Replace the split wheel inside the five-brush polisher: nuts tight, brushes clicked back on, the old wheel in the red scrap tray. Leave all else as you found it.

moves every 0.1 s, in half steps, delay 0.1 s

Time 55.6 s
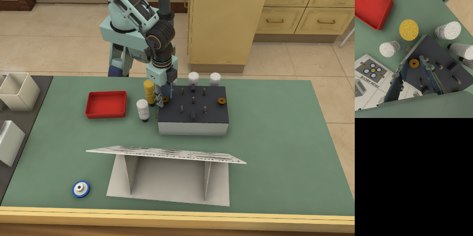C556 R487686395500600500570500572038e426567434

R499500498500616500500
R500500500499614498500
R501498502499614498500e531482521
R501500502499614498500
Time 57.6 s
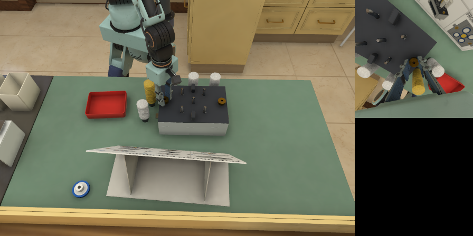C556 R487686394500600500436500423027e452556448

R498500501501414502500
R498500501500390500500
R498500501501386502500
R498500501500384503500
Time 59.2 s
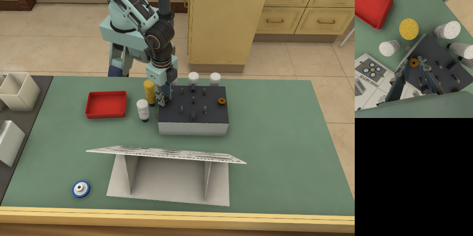C556 R488686394501600500551500586027e427566435

R497502503501386504500
R497502503500386503500
R497502503501382502500e464542473
R497502503501382502500
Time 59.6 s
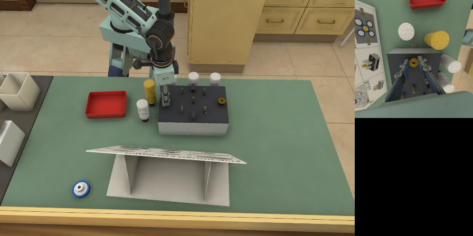C556 R488686394500600500467500594027e418573430

R497502503500384503500e467546473
R497502503500384503500
R497504503501386502500
R497504503501408502500
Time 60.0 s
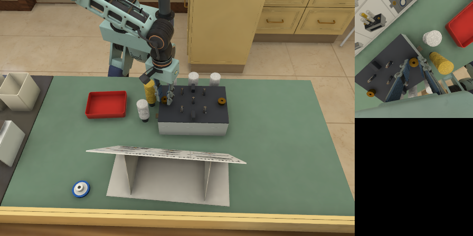C556 R488685394500600499406501533027e411583424

R497504503501436502511e487528488
R497504503501464502500
hold
R500500500
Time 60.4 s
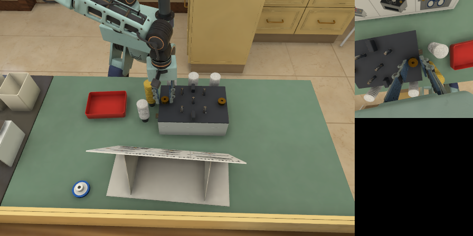C556 R487686394500600500400500491038e407589422

hold
hold
R500500500500550500500
R500500500500598500500e521464516
R501498502500614500500
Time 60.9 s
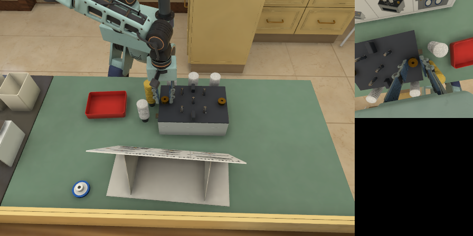C556 R487686394500600500400500507038e409587422

R500498500500616500500e527458519
R502498499499614498500
R502500499499614498500
R500500500500616500500e535462523
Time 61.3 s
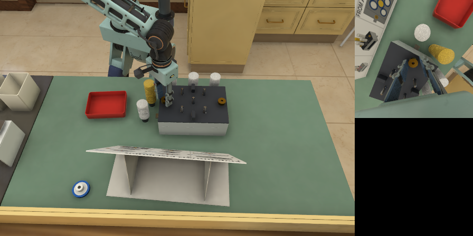C556 R487686394500600500441500581038e415578427

R501498502500616500500
R500500500499616498500
R500500500499616498500e536468524
R500498500500614500500
